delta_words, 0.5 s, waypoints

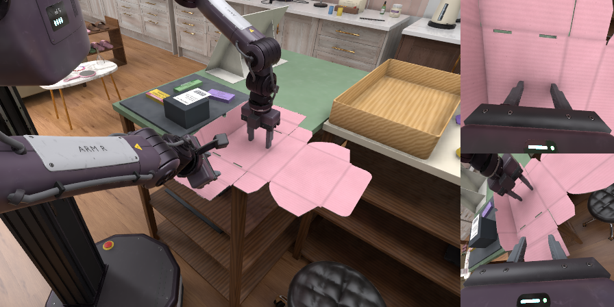R -43 463 551, 31 66 68, 47 52 -72, 45. L 102 528 753, 6 99 8, 79 0 -61, 56. Base. Camera 544, 1 61 79, 100 -1 0

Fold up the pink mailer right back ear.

R right 65 down 39 near 5 tipnear 19 cw 18 tipleft 16 L down 7 away 1 tipaway 0 close 1 B500500500
